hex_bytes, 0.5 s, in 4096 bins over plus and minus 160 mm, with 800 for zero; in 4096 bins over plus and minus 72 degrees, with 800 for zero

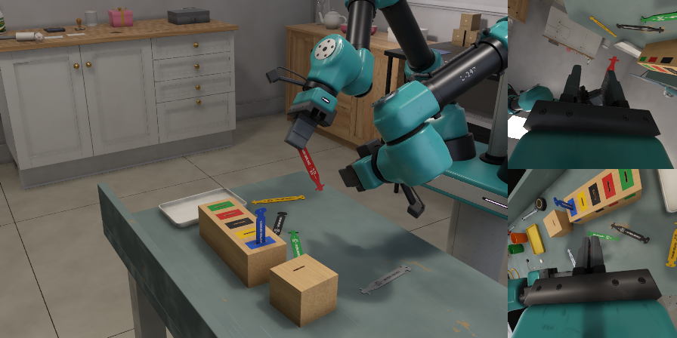R 81 364 1008, -45 75 -49, -35 36 87, 2. L 194 410 955, -36 48 80, -82 25 -52, 36. Camera 571, 0 39 92, 100 1 0

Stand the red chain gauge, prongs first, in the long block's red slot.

CE7800B9872099D612FEE8F76FD640804C1B9FB9E8
